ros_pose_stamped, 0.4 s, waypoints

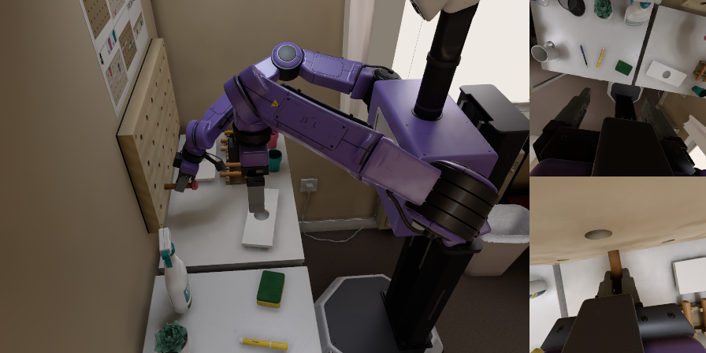R 687 -166 883, 43 0 -90, 0 -100 0, 18. L 458 185 1188, 0 0 -100, 0 -100 0, 94. Base. Camera 467 749 1723, -4 -74 -67, -100 7 -2
right_pose: {position: {x: 0.6873, y: -0.1661, z: 0.8831}, orientation: {x: -0.976, y: -0.001, z: -0.218, w: 0.001}}
right_gripper: {position: 0.0176}
left_pose: {position: {x: 0.4580, y: 0.1848, z: 1.1875}, orientation: {x: 1.000, y: 0.001, z: 0.000, w: 0.000}}
left_gripper: {position: 0.0940}
base: {forward: 0.0000, left: 0.0000, turn_left: 0.000}

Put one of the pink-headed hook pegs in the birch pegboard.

right_pose: {position: {x: 0.7074, y: -0.1667, z: 0.8833}, orientation: {x: -0.976, y: -0.001, z: -0.218, w: 0.001}}
right_gripper: {position: 0.0000}
left_pose: {position: {x: 0.4578, y: 0.1847, z: 1.1875}, orientation: {x: 1.000, y: 0.001, z: 0.000, w: 0.000}}
